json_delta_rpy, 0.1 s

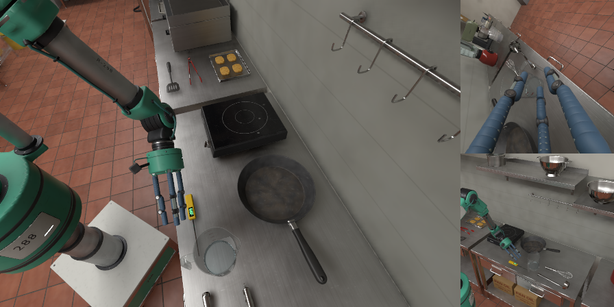R 567 257 158, 53 -66 -53, -82 -57 -12, 44. Camera 839 183 739, -34 48 -81, 87 49 -7

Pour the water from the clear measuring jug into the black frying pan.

{"arm": {"position": {"x": 4.5, "y": -5.1, "z": -10.5}, "rotation": {"roll": -1.2, "pitch": 0.9, "yaw": 2.0}}}
